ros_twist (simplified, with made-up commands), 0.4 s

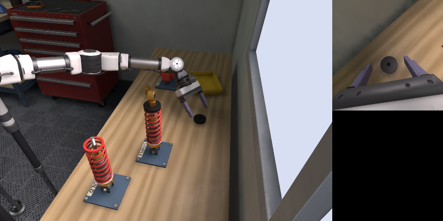R 991 71 59, 40 -58 -71, -83 -56 -1, 88. Base. Camera 765 -669 678, 8 77 -63, 99 -11 0

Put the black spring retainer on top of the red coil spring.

twist: {linear: {x: 0.019, y: -0.023, z: -0.052}, angular: {x: 0.00, y: 0.00, z: 0.02}}
gripper: {position: 0.077}
cmd_vel: {linear: {x: 0.000, y: 0.000}, angular: {z: 0.000}}
